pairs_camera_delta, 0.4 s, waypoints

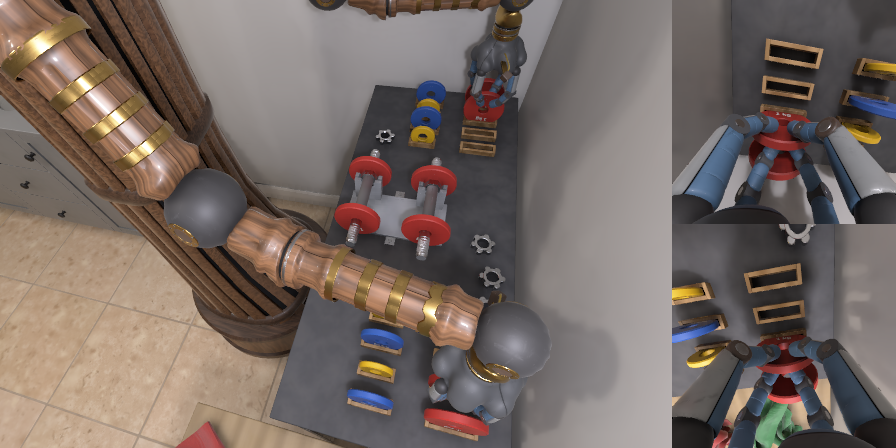R 223 281 659, 10 54 84, 36 77 -53, 21, tips 0 -20 179, 25 -2 180, 0 20 180, -24 1 181. L 420 -356 1049, 9 54 84, -77 57 -28, 20, tips 0 20 180, 26 1 180, 0 -20 179, -23 -2 181. Base. Camera 1621, -9 -54 -84

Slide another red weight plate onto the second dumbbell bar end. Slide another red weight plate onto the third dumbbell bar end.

R: position x=+0 y=+0 z=-1 grip=-20 thumb thumb_x=+0 thumb_y=+14 thumb_z=-12 index index_x=-28 index_y=+2 index_z=-19 middle middle_x=+0 middle_y=-22 middle_z=-17 ring ring_x=+26 ring_y=-2 ring_z=-18 | L: position x=+1 y=-1 z=-1 grip=-19 thumb thumb_x=+0 thumb_y=-14 thumb_z=-12 index index_x=-28 index_y=-2 index_z=-18 middle middle_x=+1 middle_y=+21 middle_z=-17 ring ring_x=+25 ring_y=+3 ring_z=-19 | base forward=+0 left=+0 turn_left=+0.0
